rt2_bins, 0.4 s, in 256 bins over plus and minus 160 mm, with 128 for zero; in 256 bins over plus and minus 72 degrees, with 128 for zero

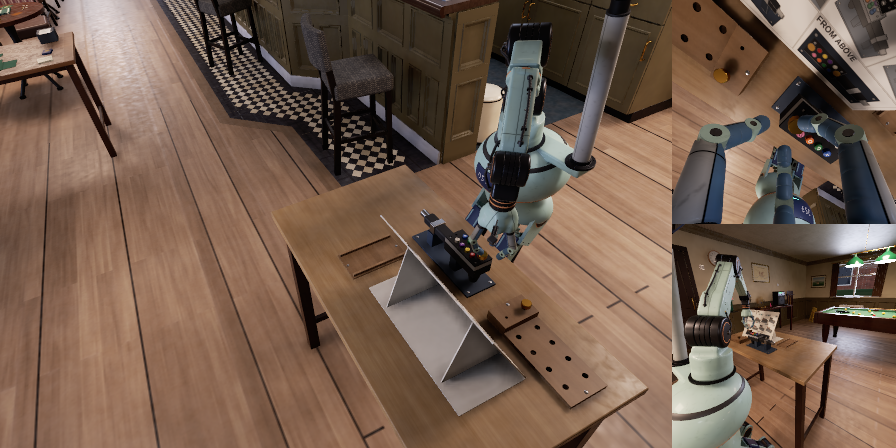R 424 372 164, 0 0 -100, 13 -99 0, 37, tips 0 -27 146, 23 13 147, -23 14 146. Base. Camera 1092 913 1003, -30 -68 -67, -88 47 -8

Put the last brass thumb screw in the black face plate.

0 124 146 129 128 128 199 188 128 128 128 128 128 128 128 128 128 128 128 128
